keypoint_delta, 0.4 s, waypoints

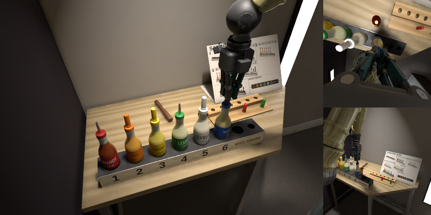R 201 359 528, -1 100 1, 96 1 27, 10. Camera 623, -4 61 79, 100 6 0

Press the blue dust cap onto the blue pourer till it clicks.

R499512500511500502491500497
